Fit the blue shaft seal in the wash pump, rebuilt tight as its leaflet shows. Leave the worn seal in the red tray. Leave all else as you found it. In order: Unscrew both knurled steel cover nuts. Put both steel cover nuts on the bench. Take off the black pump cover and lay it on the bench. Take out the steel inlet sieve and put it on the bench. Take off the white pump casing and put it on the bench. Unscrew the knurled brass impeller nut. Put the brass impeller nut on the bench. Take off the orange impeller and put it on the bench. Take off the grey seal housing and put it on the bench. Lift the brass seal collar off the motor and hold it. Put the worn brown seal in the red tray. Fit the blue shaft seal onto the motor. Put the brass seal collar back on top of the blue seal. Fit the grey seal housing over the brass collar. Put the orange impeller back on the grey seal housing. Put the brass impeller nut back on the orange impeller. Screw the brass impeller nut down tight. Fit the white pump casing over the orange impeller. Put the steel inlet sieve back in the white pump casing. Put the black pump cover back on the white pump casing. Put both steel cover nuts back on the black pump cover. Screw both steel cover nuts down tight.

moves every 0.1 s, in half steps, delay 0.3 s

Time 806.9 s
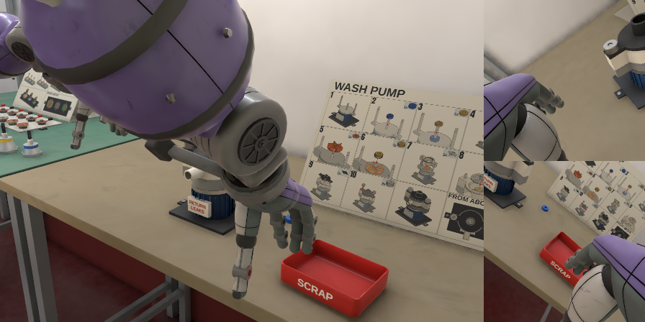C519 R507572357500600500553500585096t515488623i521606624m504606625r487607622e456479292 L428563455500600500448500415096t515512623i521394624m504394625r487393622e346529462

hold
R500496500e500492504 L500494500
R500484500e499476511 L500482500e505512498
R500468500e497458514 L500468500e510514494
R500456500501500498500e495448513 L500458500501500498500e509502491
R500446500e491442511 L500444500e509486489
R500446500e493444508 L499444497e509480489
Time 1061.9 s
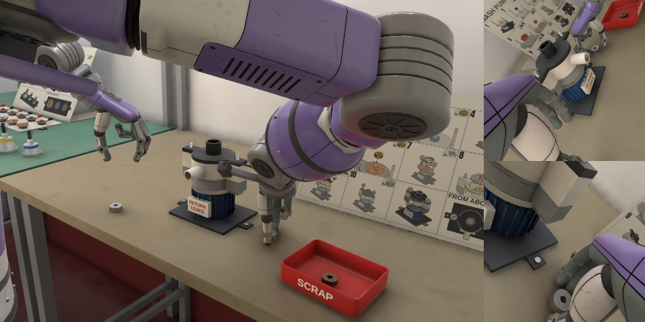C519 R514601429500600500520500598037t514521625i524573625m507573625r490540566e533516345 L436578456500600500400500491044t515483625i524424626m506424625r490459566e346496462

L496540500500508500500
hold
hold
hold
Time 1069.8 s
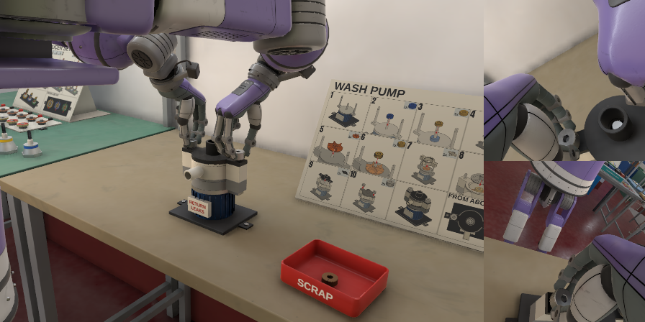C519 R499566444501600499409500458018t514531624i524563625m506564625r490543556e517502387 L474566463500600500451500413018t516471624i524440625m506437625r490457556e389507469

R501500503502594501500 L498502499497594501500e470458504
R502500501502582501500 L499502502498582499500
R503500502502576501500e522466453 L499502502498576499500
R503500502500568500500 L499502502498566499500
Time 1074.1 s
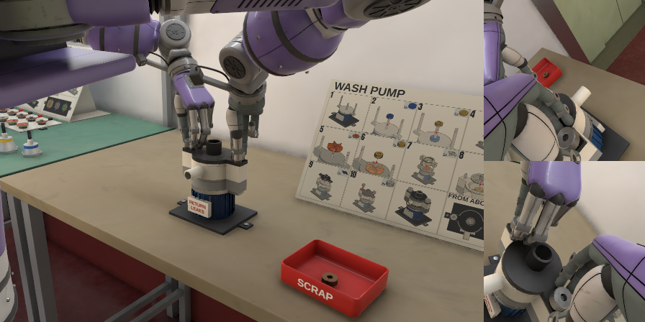C519 R499566444501600499493501600031t515523624i524569625m506569625r490541561e532485360 L473566463500600500435499576031t515476624i524429626m507431626r490460562e389506469

R501498503501446498500e510558490 L500500500500446500500r500500501e470464504
R498500499500444500500e508576490 L500500500500444500500
R501500498500442500500 L498500499500444500500
R501500498500438500500 L498500499500440500500
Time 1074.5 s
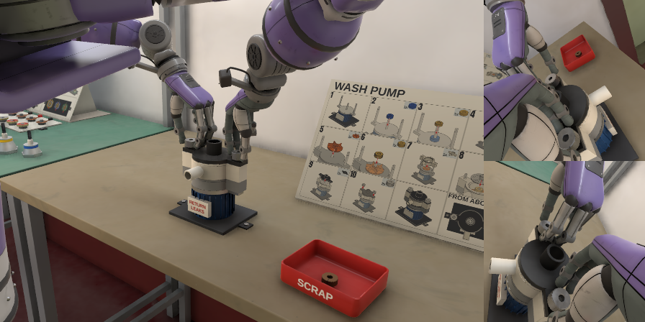C519 R499566445500600500456500590031t515523625i524569625m506569625r490541566e533489360 L473566463500600500411500546031t515476624i524430626m507430626r490460566e381501470

R498500499500434500500 L498500499500436500500e487506499
R497500501500432500500 L499500497500432500500e488538498
R499500502500424500500 L500500500500422500500
R502500501500410500500 L501500503500408500500
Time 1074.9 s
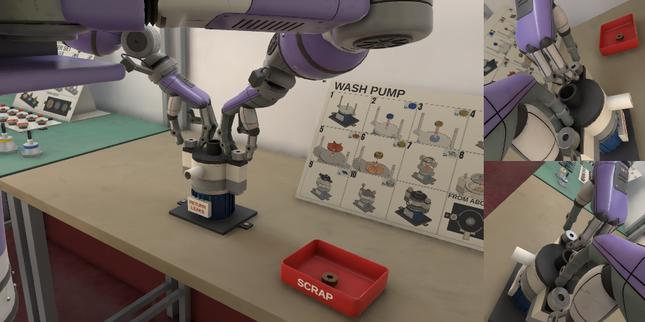C519 R499566444500600500422501563031t515523625i524569625m506569625r490541566e531500363 L473566463499600500400499505031t515476624i524430626m507430626r490460566e378498470

R502502501500400500500 L503498504501400498500
R499502502499394497500e435504596 L502498501501394498500
R499500502499398497500 L500500500502398501500
R500498500499418497500 L500500500502418501500e573516488
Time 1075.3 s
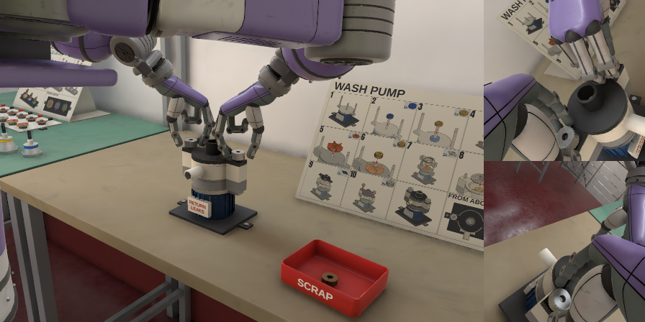C519 R499566444499600500400499508031t515523625i524569625m506569625r490541566e524505377 L473566463500600499415499448031t515476624i524430626m507430626r490460566e381506469

R500500500499444497500 L501500498502444501500
R502500501499474497500 L499500497501472503500
R500502500499492497500
hold
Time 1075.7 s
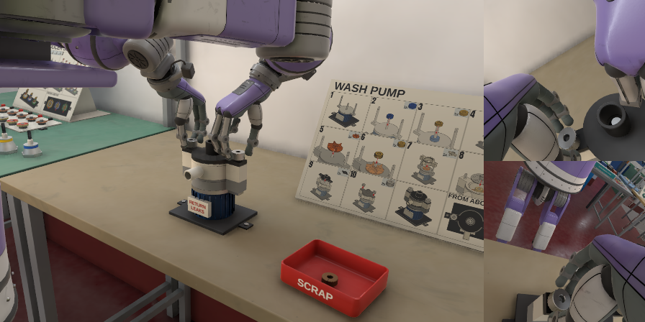C519 R498566445499600500417499445031t515523625i524569625m506569625r490541566e512504392 L473566463501600500465500406031t515476624i524430626m507430626r490460566e395510468

hold
R502500501t500506500i500496500m500496500 Lt500496500i500506500m500505500
R502500501500502500500i500495500m500495500 Lt500495500i500507500m500506500
Rt500506500i500495500m500495500 L500500500500502500500t500495500i500507499m500506499
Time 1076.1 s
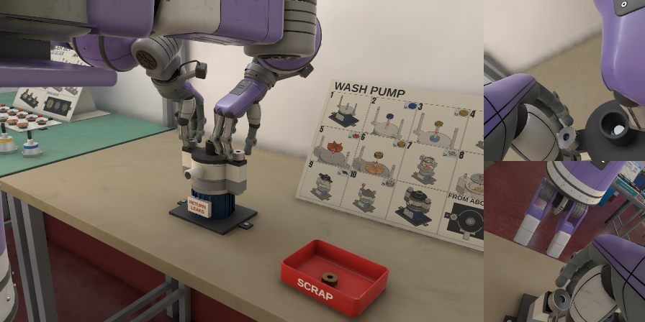C519 R498566445500600500421500439031t515523625i524569625m506569625r490541566e511504393 L473566463500600500472500404031t515476624i524430626m507430626r490460566e396510467

R500500500500504500500t500505500i500495500m500495500 L500500500500504500500t500496500i500502499m500506499
R500500500500506500500t500505500i500499500m501500500 L500500500500506500500t500496500m500501499
R500500500500510500500t500505498i499497499m500498499 L500500500500510500500t500498499i499503499m499502499
R500500500500520500500t501511496i499495498m500496498r500500498 L500500500500522500500t500493498i499506499m499504498r500500498
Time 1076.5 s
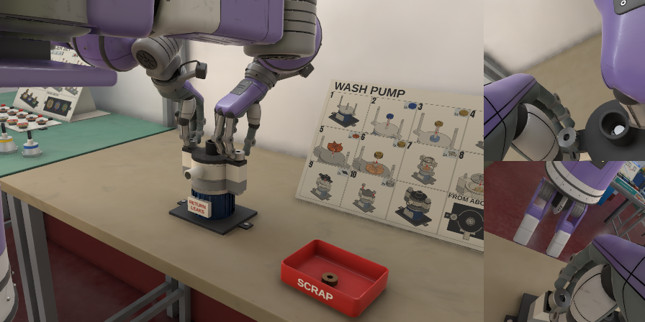C519 R498566445500600500420500440021t515529625i524565626m506565625r490541566e511504392 L473566463500600500471500404021t515472624i524436626m507435626r490460566e396510467

R500500500500536500500t502515495i499492498m499493497r500500497e529496473 L500500500500536500500t500491497i499507499m500506498r500500497
R500500500500566500500r500500497 L500500500500566500500r500500497
R500500500500594500500r500500497 L498500499498592499500t500490497r500500497e426476509
R500500500502604501500r500500497 L498500499498604499500t500489497r500500497
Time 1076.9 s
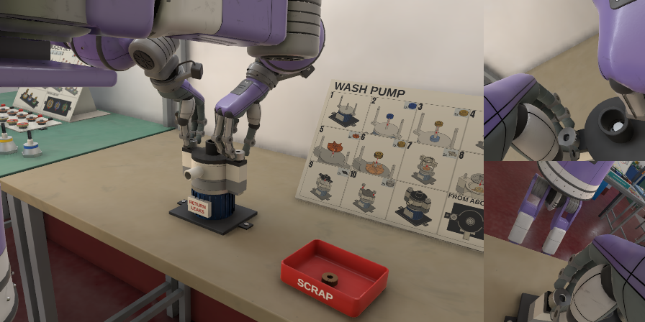C519 R498566445500600500414500449018t514531624i524564625m506564625r490541564e514504389 L473566463500600500460500409019t516471624i524437625m506436625r490460565e392509468

R500500500502606501500r500500497e560488405 L499502497498606499500t500488497i499507498m499507498r500500497e447466505
R500500500502594501500 L499502497498594499500t500487496r500500497e472460505
R500498500502580501500r500501497 L498500499498582499500m500508497r500499497
R500498500502574501500 L497500501498574499500
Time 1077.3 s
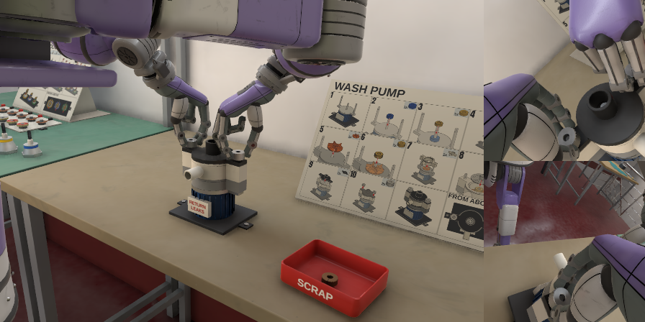C519 R499566445501600500401501514017t515531624i525564626m506563624r490541560e527503372 L473566463499600500412499453018t515470624i524437626m506436625r490460561e378503470

R499500502502570501500e515460465 L499500502500568500500
R499500502502564501500i498492498r500501499 L500500500500564500500r500499499
R501500503500562500500 L500500500500564500500e524516498
R499500502499562502500 L500500500498564499500
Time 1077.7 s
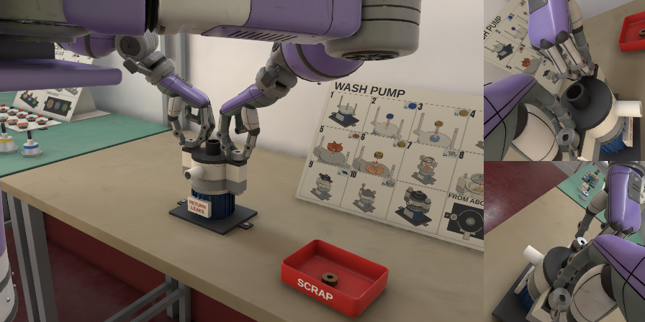C519 R499566444501600500426501567017t515531624i525564626m506563624r490542557e533497360 L473566463500600500400500510017t515469624i524438626m506436625r490459557e378499470

R500500500499560502500e502484492 L500500500500560500500r500499499
R499500502500560500500e506526485 L498500499500560500500
R499500502500560500500e505550487 L499500497500560500500
R499500502500576500500e501560498 L500500500500574500500
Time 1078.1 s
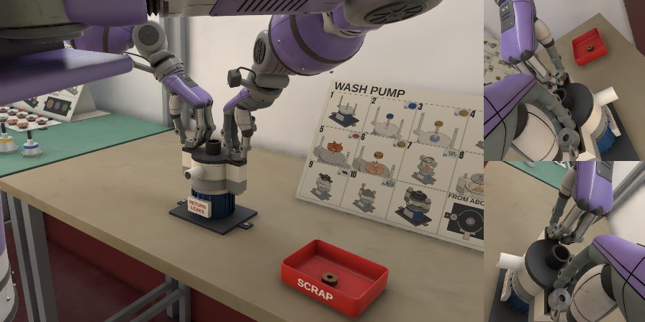C519 R498566444500600499462501593017t514531624i524563626m506562624r490542556e533489358 L473566463500600500415500553018t515470624i524438625m506437625r490458557e384503470

R502500501500596500500 L500500500502594501500
R501500503501608498500t504515496m501496499r499501499 L500500500502606501500e610500472
R501500503501612498500 L500500500502610501500
R501500503501596498500 L500500500502594501500
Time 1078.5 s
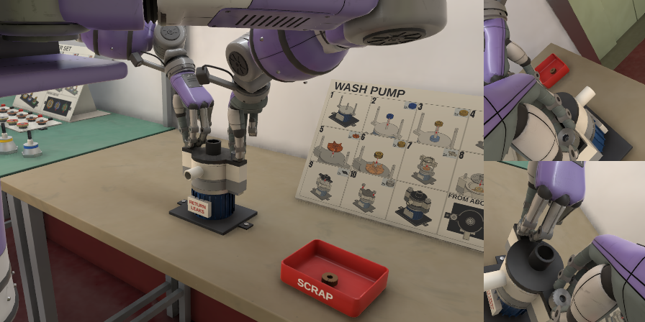C519 R498566444499600499511501599017t513531624i524563626m505562624r490542556e533500358 L473566463500600500451501587018t515470624i524438625m506437625r490457556e398507468

R502500501499574497500e469516560 L500500500502574501500
R502500501498548499500 L500500500502546501500
hold
Rt506516496 L500500500503504502500
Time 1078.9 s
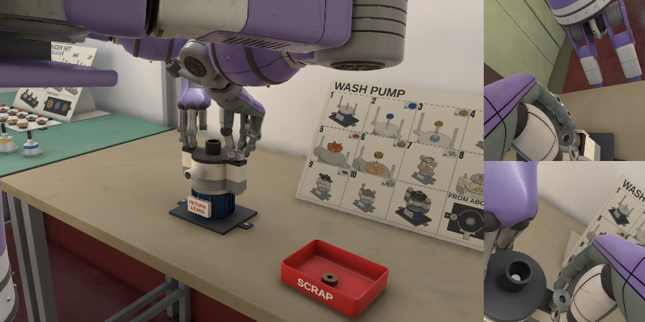C519 R498566444499600501575500567017t513530624i524563626m506562625r489543556e527505371 L473566463501600499521501598018t515471624i524439625m506438625r490457556e418506460

hold
R500500500500500500500
hold
hold
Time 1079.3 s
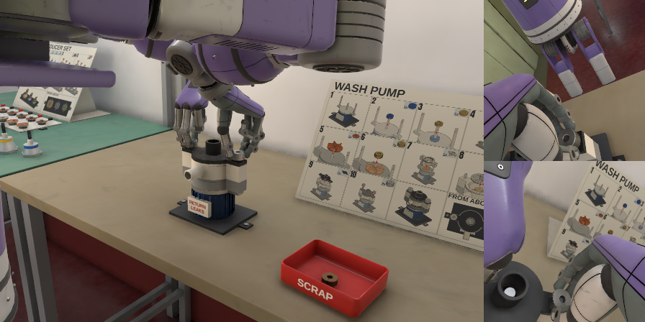C519 R498566444499600501583500556018t514530625i524563626m506562625r489543555e526505373 L473566463500600500535500594018t515471624i524439625m506438625r490457556e420506459

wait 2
R502500501498498499500t503508498i499496499m500498499 L500500500500496500500t500493498i499503499m500503499
R501500503498492499500t499500500i500499500m500499500 L500500500500490500500t501500500i500501500m500501500
R501500503498482499500t500499500i500501500m500501500 L499500502502480501500t500501500i500499500m500499500
R502500501497468501500t500499500i500502500m500502500 L499500502502466501500t500501500i500498500m500498500
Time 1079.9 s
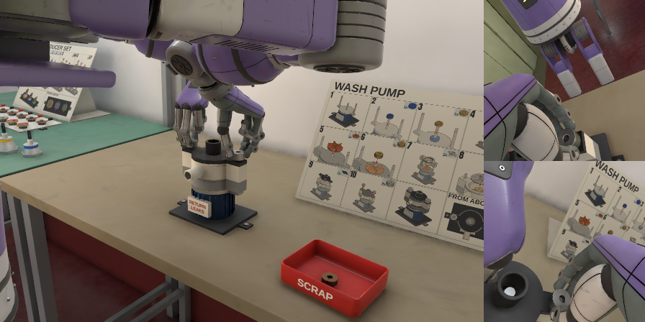C519 R498566444500600501583500556018t514530625i524563626m506562625r489543555e526505373 L473566463500600500535500594018t515471624i524439625m506438625r490457556e420506459

R500502500497436501500t501499500i500503500m500503500e525484452 L499500502502434501500t500501500i500497500m500497500
R500502500498408499500t500498500i500503500m500503500 L499500502500406500500t500502500i500497500m500497500
R501500498500392500500t500495499i500505500m500506500r500498504 L499500502501392498500t500504500i500493500m500495500r500501504e386500540
R502500497499394502500m500504500r501497506e521468445 L500500500501394498500t500503500r500501505
